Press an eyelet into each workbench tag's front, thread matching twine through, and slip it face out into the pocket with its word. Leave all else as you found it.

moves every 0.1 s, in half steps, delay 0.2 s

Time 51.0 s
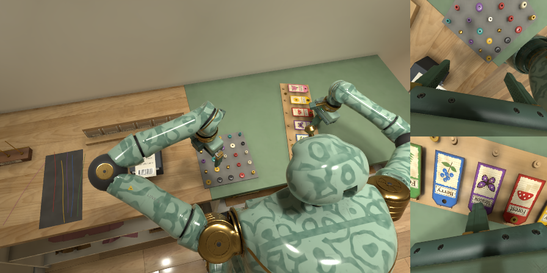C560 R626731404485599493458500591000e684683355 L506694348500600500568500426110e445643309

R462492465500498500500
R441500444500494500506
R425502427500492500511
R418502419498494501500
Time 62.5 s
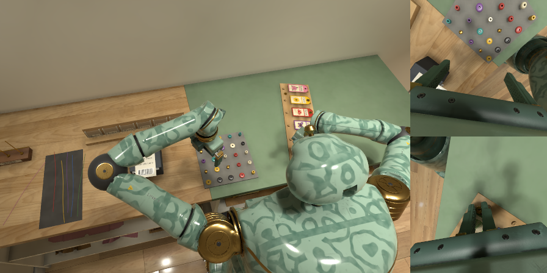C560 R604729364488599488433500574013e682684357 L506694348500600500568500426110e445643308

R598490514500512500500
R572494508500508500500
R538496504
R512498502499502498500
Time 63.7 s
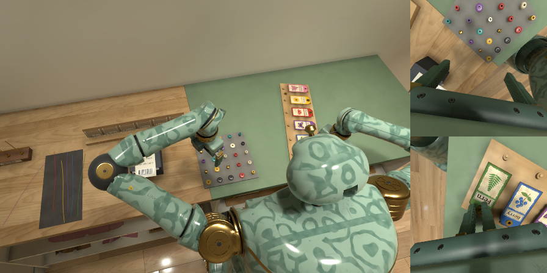C560 R625730367487599489440501580013e697677340 L506694348500600500568500426110e445643308

hold
R500502500
hold
R499500498500500500510
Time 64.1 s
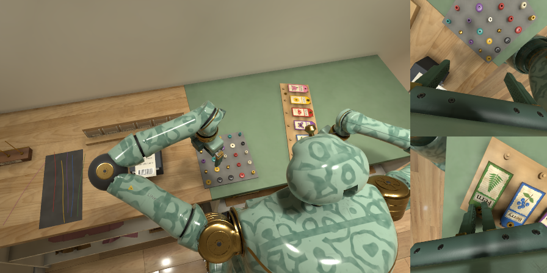C560 R625731367487599489440501580013e697677340 L506694348500600500568500426110e445643308

R499500498500500500508
hold
hold
hold
R499494498
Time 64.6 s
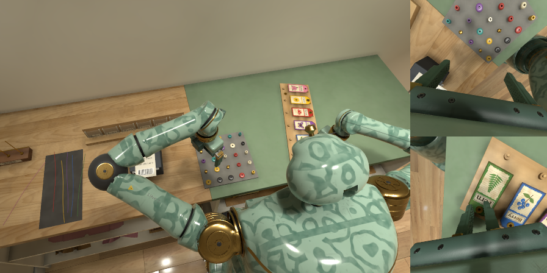C560 R625731367487599489440501580021e697677340 L506694348500600500568500426110e445643308

R499490498
R499490498
R499494496
hold
hold
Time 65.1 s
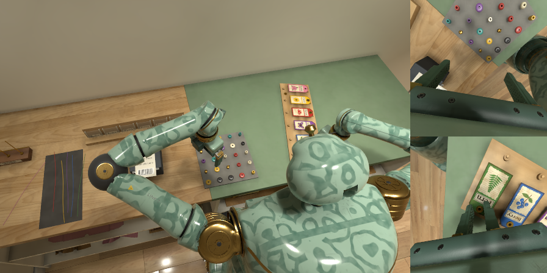C560 R625730367487599489440501580021e697677340 L506694348500600500568500426110e445643308

R500500500502500499479
hold
hold
hold
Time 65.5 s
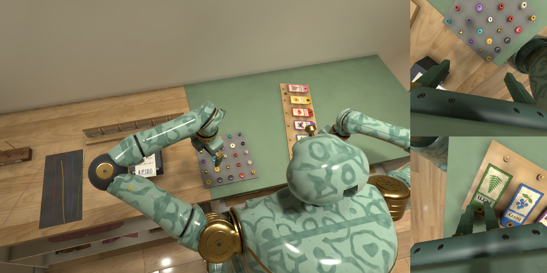C560 R625730367487599490440500580015e697677340 L506694348500600500568500426110e445643308

hold
R499502498
R500506500
R500510500
R499512498
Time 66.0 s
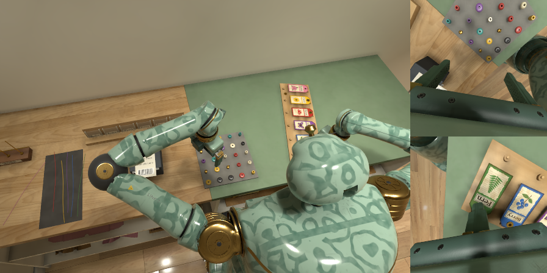C560 R625731367487599490440500580000e697677340 L506694348500600500568500426110e445643308

R499514498
R499520498
R499522498498500501500
R502522499
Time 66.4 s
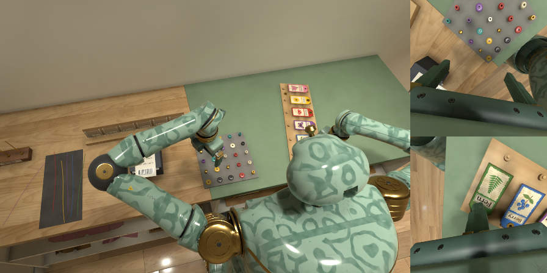C560 R625732367487599491440500580000e697677340 L506694348500600500568500426110e445643308

hold
hold
hold
R502508499
R502494499
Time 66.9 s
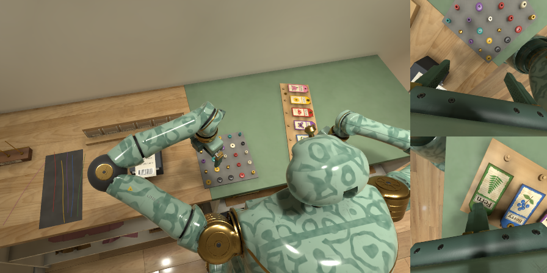C560 R625732367487599490440500580000e697677340 L506694347500600500568500426110e445643308

R500480500
R503468501
R516474513500506500500
R536488531500512500510
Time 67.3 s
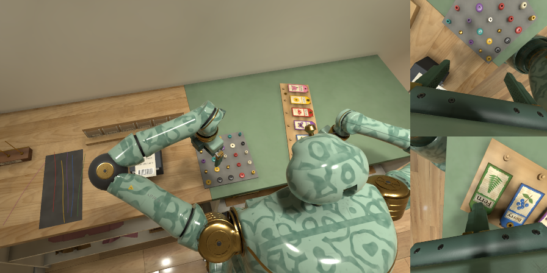C560 R625730367487599490440500580000e697677340 L506694348500600500568500426110e445643309

R559496550500518500507
R577494564500522500508
R585494573500526500500
R589494576502526499504
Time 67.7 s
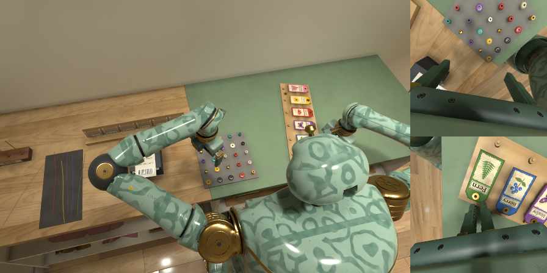C560 R634726375486599491448500585005e700673335 L506694348500600500568500426110e445643308

R589494576502526499500
R589492576502528499500
R587492577502528499500
R587494577502526499504
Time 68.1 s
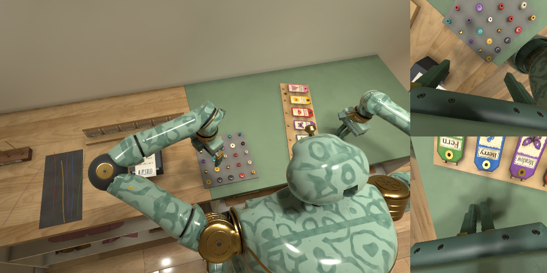C560 R653725391484598494465500594010e701671334 L506694348500600500568500426110e445643308

R589494576501526497500
R589494576501526497503
R586494575501526497500
R580494571502524499500
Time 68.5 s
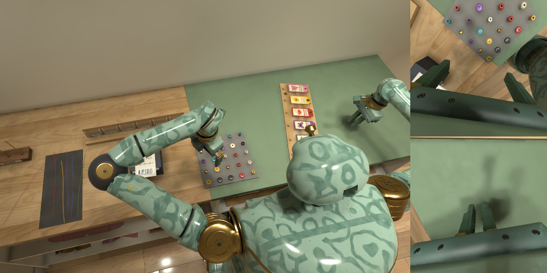C560 R671724406483598497484500599017e698674339 L506694348500600500568500426110e445643308

R562494557502520499500
R543496539501514497500
R523496521
R507498508501502497500
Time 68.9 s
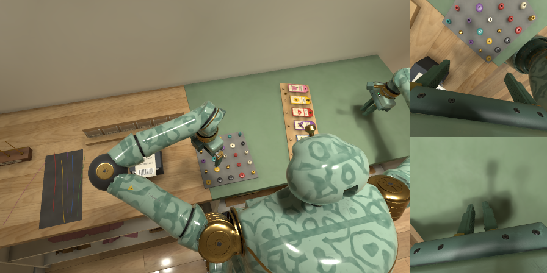C560 R685723419482598499499500600017e693676347 L506694348500600500568500426110e445643308

hold
hold
B500500501
B500501509
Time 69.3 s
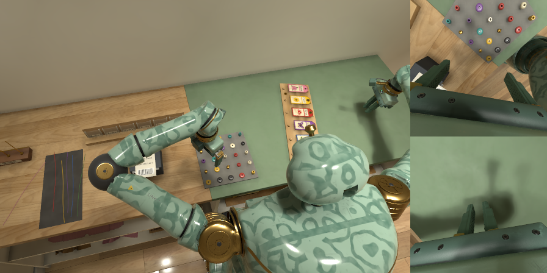C560 R688723421483599500502500600017e691676349 L506694348500600500568500426110e445643308

B501503523
B501505539
B501507553
B501508564
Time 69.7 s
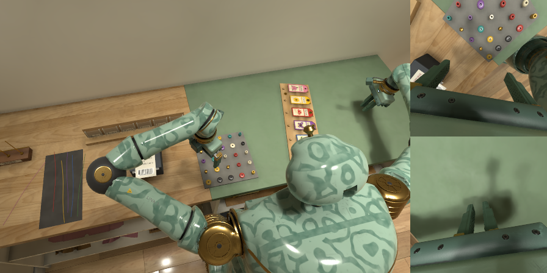C560 R684723424483599500499500600017e688676353 L503694346500600500570500428110e443643305

B501509571
B501509572
B501509569
B501508563
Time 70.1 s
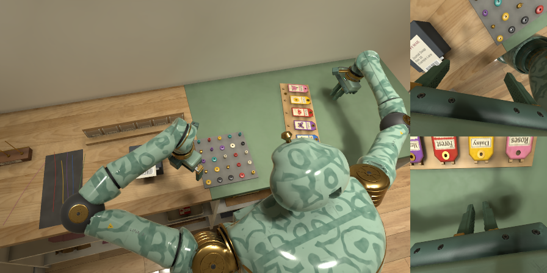C560 R644723442483599496478500598017e660676375 L484694329500600500583500444110e432643272

B501507552
B501505538
B501503522
hold
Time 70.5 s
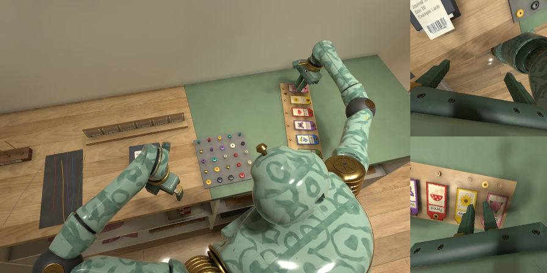C560 R609723451485599493462500593017e638676386 L470694311500600500591500459110e430643249

hold
hold
hold
hold
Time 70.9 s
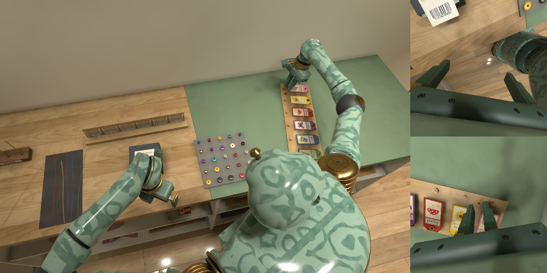C560 R604723452485599493460500592017e636676387 L469694309500600500592500461110e429643247

R502518499
R504536499501502502500
R503530497
hold
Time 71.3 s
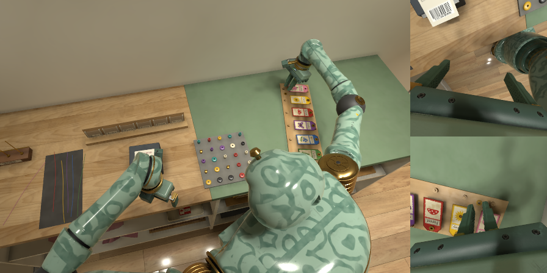C560 R604725451485599493460500592017e636677387 L468694309500600500592500461110e429643247

hold
hold
R498508501
R496518500
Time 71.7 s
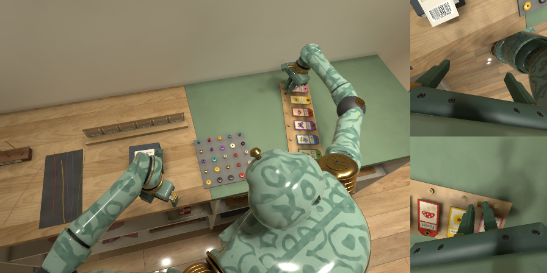C560 R604728451484598494461499592017e637678386 L469694309500600500592500461110e429643247

R495524498
R497522499
R500516500
R502510499
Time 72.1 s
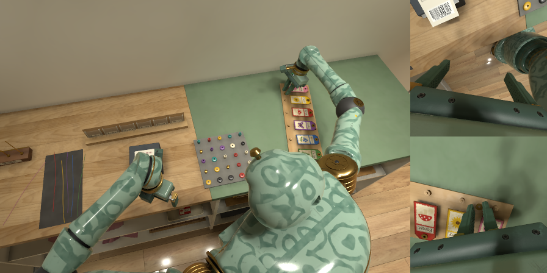C560 R603731451484598493461500592017e637679386 L468694309500600500592500461110e429643247

R501504497
hold
hold
R500500500500500500490
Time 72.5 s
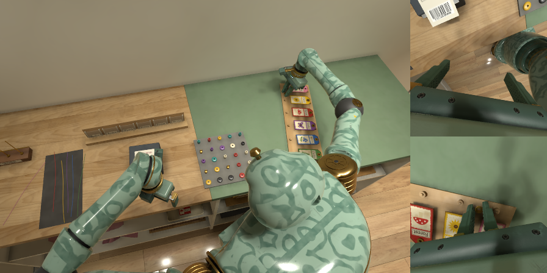C560 R603734451484598494461500592017e637680386 L469694309500600500592500461110e429643247

hold
hold
hold
hold
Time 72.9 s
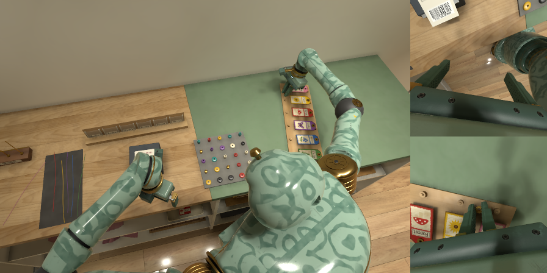C560 R603734451484598494461500592013e636680386 L469694309500600500592500461110e429643247

hold
R500492500
R500484500
R502478499
R504476499500502500500
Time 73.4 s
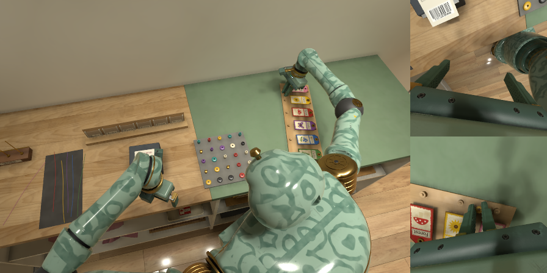C560 R603733451484598494461500592013e636679387 L469694309500600500592500461110e429643247

R517482504500514500500
R534490510500528500500
R559492517500546500500
R578492523500558500500
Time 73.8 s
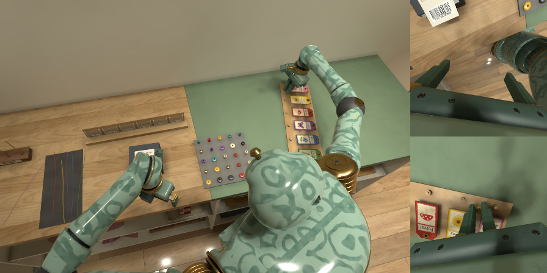C560 R606729452484598495467500594013e638678386 L468694309500600500592500461110e429643247

R584490527500564500500
R581490526500562500500
R564492520500550500500
R544494513501534497500
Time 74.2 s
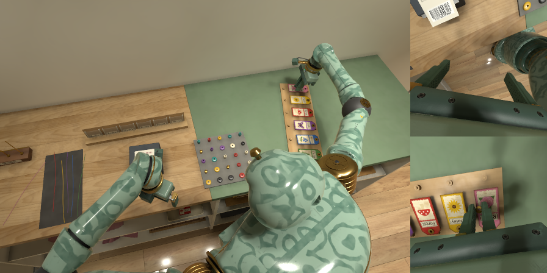C560 R621727457482598501508500600013e641676384 L469694309500600500592500461110e429643247

R522496506501518497500
hold
hold
hold
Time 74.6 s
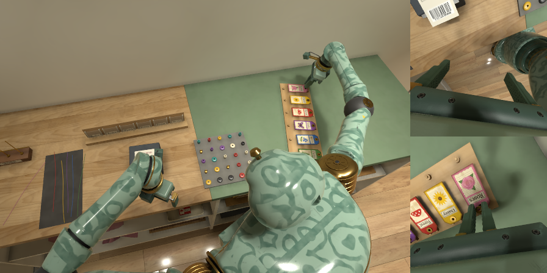C560 R629727459483598505529500596013e642675384 L469694309500600500592500461110e429643247

R500508500
R501516502
R501518502
R500514500
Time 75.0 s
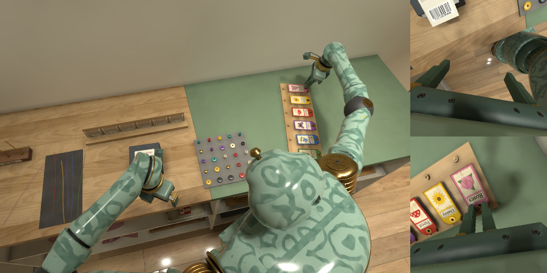C560 R629728459483598505529500596013e641676384 L469694309500600500592500461110e429643247

R500510500
R500506500
R502504499
R501502497
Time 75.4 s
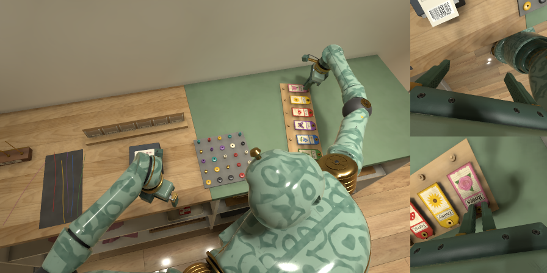C560 R629731460483598505529500596013e641677384 L469694309500600500592500461110e429643247

hold
R500500500500500500510
R500500500500500500508
hold
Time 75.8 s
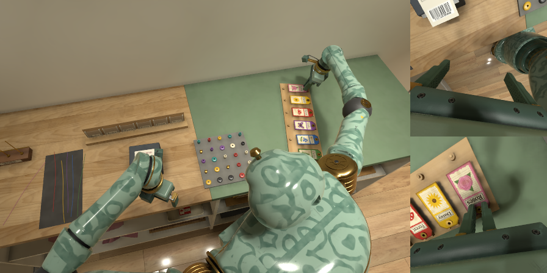C560 R629731459484598505529500596013e641677384 L469694309500600500592500461110e429643247

hold
hold
R498494501
R498490501
R496490500
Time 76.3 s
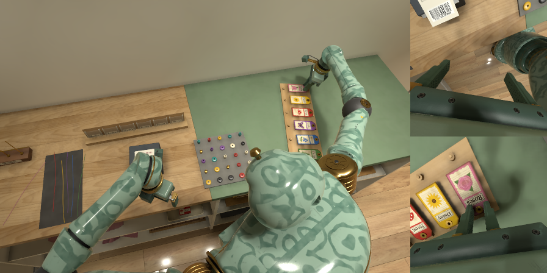C560 R629731460484599505529500596021e641677384 L469694309500600500592500461110e429643247

R496494500
hold
R498498501
hold
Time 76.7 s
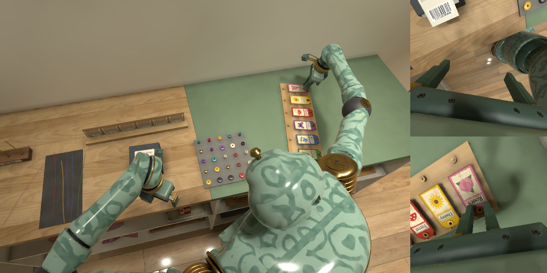C560 R628730460484599505529500596021e641676385 L469694309500600500592500461110e429643247

R499498498500500500479
hold
hold
hold
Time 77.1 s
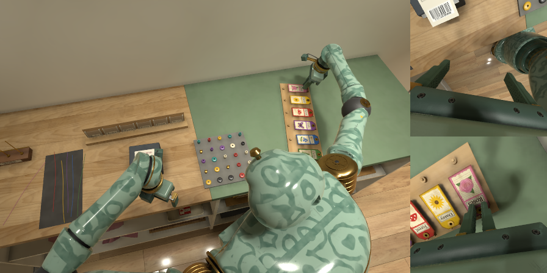C560 R628730460484599505529500596000e641676385 L469694309500600500592500461110e429643247

R502500499
R502504499
R500510500
R500514500
R500516500
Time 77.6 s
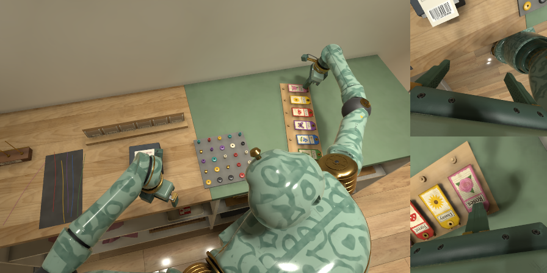C560 R628731460484599505529500596000e640677385 L469694309500600500592500461110e429643247

R499522498
R499528498
R500530500
R500530500
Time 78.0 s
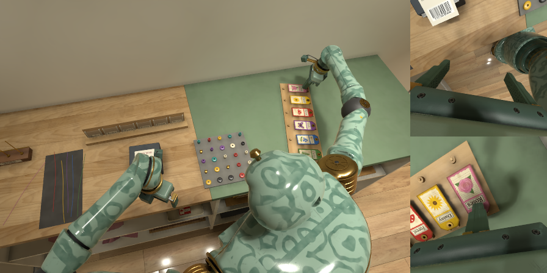C560 R628731460483598506529499596000e640677385 L468694308500600500592500461110e429643247

hold
hold
R500512500
R500494500
R500478500
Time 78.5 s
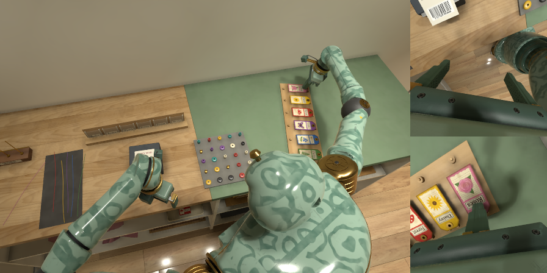C560 R628731460484598506529499596000e640677385 L468694308500600500592500461110e429643247

R499468498500502500510
R497474497499516498506
R494490500497534497509
R490496502493554494500
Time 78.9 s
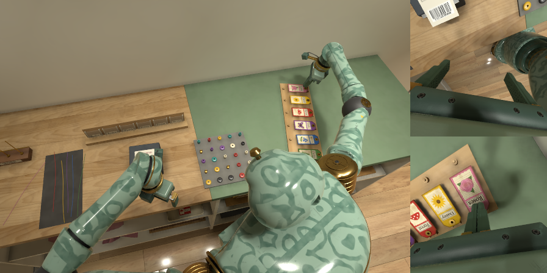C560 R628727460484599505531500595007e641676385 L469694309500600500592500461110e429643247

R487496501493570492507
R487494499492578490500
R486494497492582490505e490490506
R485494500494580491500
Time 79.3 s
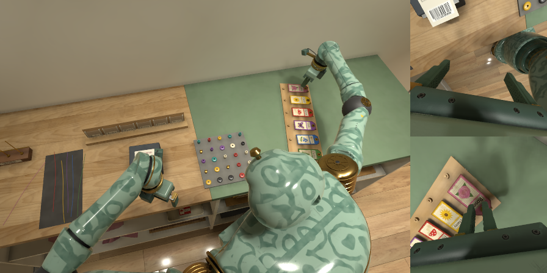C560 R626726460492600506572502569015e640675385 L469694309500600500592500461110e429643247

R487494499496582491506
R487496499498582490500
R485494500501580491506
R485494500503580490500
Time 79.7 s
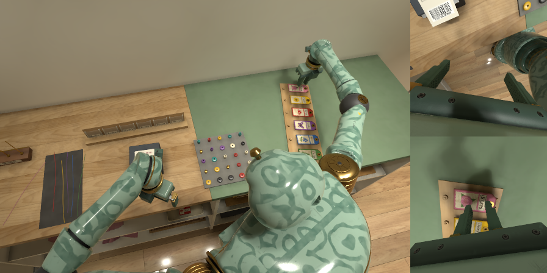C560 R623725460502600504598497517026e637674387 L469694309500600500592500461110e429643247

R487494499504580490506
R485494500506582489500
R487494499508582488506
R487494499509580490500
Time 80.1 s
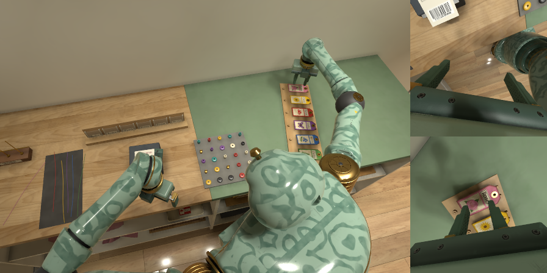C560 R620724460510599503594491467038e634673388 L469694309500600500592500461110e429643247

R485494500513580488506
R485494500514580488500
R485494500516578487505
R487494499517576489500
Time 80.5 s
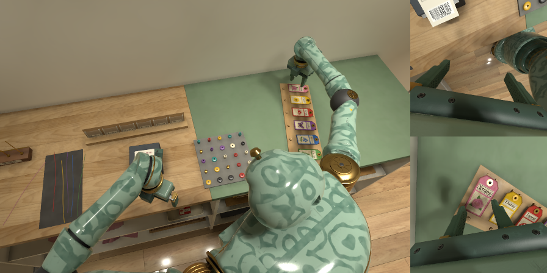C560 R616723460520598502559490420050e630673391 L469694309500600500592500461110e429643247

R487494499517572489503
R488496498513558490500
R493496499508540493500
R497496499505522496500
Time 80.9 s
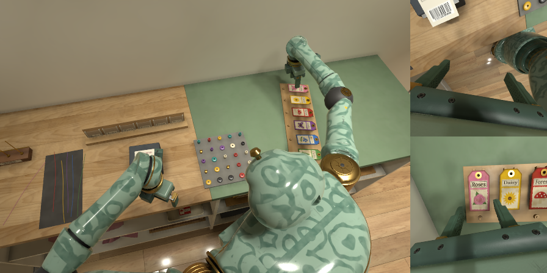C560 R614722460529596500509497400058e625672392 L469694309500600500592500461110e429643247

hold
hold
hold
R500514500
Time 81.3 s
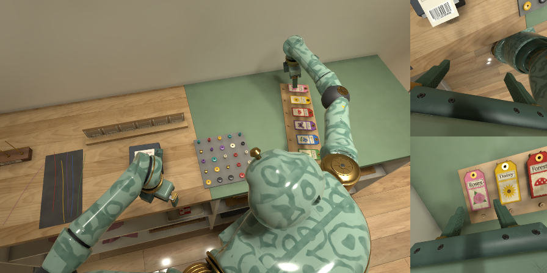C560 R613722460531595499495500400058e622672393 L469694309500600500592500461110e429643247

R499526498e500504500
R499536498
R500534500
R500532500
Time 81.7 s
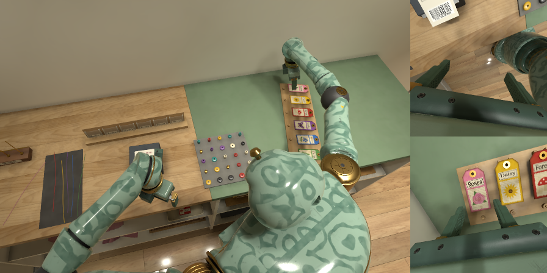C560 R613726460531595499495500400058e622673393 L468694309500600500592500461110e429643247

R499526498
R499518498
R500510500
R500506500
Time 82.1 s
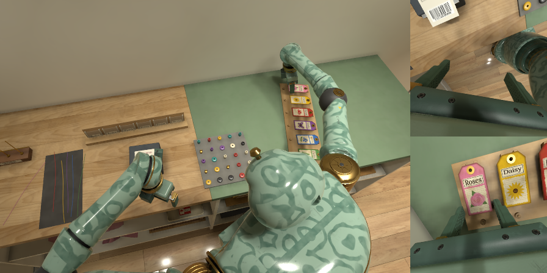C560 R613732460531595498495500400058e621675393 L469694309500600500592500461110e429643247

hold
hold
R501498497500500500482
hold
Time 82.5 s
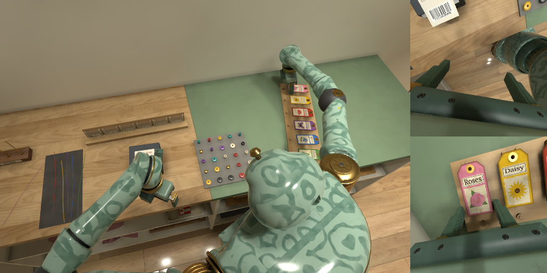C560 R613733460531595499495500400058e621675393 L469694309500600500592500461110e429643247

hold
R500500500
hold
hold
